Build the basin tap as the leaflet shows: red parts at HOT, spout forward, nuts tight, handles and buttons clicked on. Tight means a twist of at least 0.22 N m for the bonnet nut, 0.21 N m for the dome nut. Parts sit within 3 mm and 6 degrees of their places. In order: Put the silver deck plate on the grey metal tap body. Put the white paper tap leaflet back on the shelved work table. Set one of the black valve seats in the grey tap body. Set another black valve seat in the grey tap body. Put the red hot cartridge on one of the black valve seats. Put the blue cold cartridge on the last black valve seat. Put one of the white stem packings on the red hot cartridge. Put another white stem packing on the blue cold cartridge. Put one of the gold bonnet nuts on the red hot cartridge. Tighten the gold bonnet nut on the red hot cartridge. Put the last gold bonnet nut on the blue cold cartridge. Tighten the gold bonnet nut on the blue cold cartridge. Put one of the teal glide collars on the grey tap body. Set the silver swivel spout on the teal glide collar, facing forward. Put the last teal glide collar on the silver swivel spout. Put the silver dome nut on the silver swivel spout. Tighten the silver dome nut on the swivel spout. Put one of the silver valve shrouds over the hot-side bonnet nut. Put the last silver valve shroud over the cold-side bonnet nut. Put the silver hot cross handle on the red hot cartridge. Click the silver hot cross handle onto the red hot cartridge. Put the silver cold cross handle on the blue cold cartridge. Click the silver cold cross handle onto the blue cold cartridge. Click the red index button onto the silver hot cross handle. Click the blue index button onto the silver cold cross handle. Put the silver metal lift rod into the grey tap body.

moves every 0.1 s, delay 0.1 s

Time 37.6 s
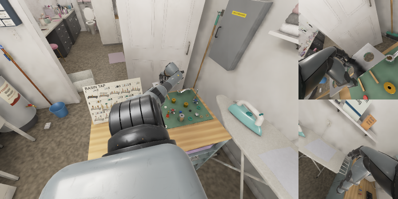C545 R643561209501600500598499522096t517487622i529606623m506607625r482607621e571537128 L532651453499600503524503403070t518496624i528410625m506410625r484415621e503594345 E578546

hold
hold
hold
Lt501482499r499499500 B506500496
B516500490
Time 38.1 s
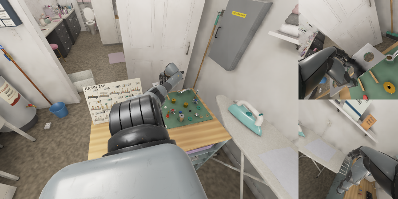C545 R643562209501600500598499522096t517487622i529606623m506607625r482607621e571537128 L532651453499600503524503403070t518496624i528410625m506410625r484415621e503594345 E578546

L502499500 B528500481
Lr499501500 B539499473
L509501500 B549498467
Lt501482500r500503500 B555498463
R504502497 B559498463
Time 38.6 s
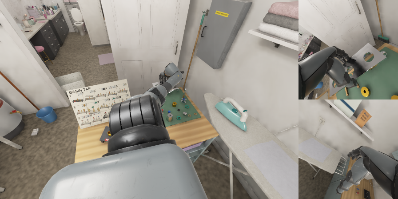C545 R643561208501600500598499522096t517487622i529606623m506607625r482607621e572537127 L532651453499600503523503403070t517496624i528410625m506410625r484415621e505594345 E578546

Lr500501500 B560498463
B559498463
B554498465
B547499470
L499498499 B537499477
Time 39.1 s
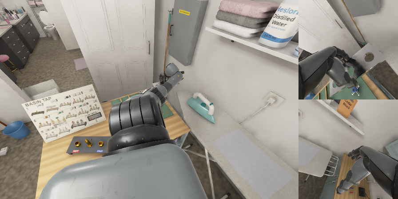C545 R643562208501600500598499522096t517487622i529606623m506607625r482607621e570537127 L532651453499600503524503403070t517496624i527410625m506410624r484416621e503593345 E578546

B526499484
R493497500 L494497499 B514500491
R492496500 L492497499 B504500502
B500500516
B499500531
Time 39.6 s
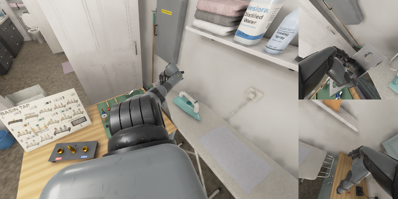C545 R643562209500600500598500522096t517487622i529606623m506607625r482607621e569537128 L531651453498600503524503403070t517496624i527410625m506410624r484416621e502594345 E578546

R500500502 L498500502500500499500 B500500546
B500500558
R503501503 L501501502 B500500566
L499500500 B500500571
B500500572
